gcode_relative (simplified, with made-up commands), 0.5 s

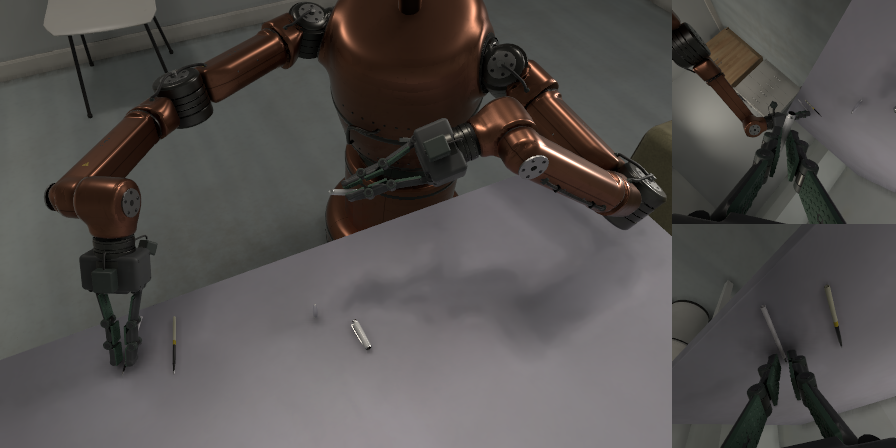R 1005 -242 774, 56 18 -81, -31 95 0, 14. L 663 56 955, 51 -79 -34, 64 61 -46, 10. Camera 1237 242 1585, -60 -23 -77, -36 93 -1

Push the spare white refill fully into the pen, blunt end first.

T1 G91 G1 X-0.1 Y-0.7 Z0.2 A0.1 B-0.2 C0.0 S7.0
T2 G91 G1 X0.0 Y0.0 Z0.0 A0.0 B0.0 C0.0 S0.1
